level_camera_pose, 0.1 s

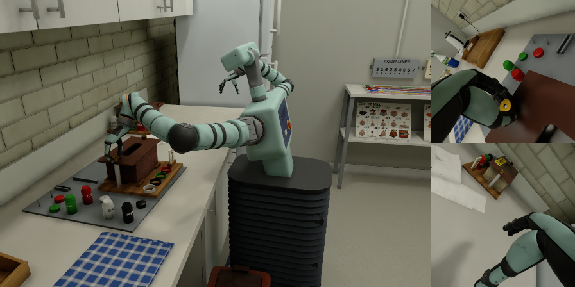R 73 448 1846, 0 100 0, -95 0 30, 81, tips 13 -10 103, 18 89 104, 3 90 105. L -361 497 1090, 0 100 0, 53 0 85, 19, tips 12 -25 104, 20 -53 106, 6 -60 106. Base. Camera 640, 0 38 93, 100 1 0
R518612712500600500405500530081t500500500i500500500m500500500 L410624522500600500553500585019t500500500i500500500m500500500 B500500500

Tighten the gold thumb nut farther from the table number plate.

R519612711500600500405500530081 L410624522501600500573499568000t501491497i499506498m499507498
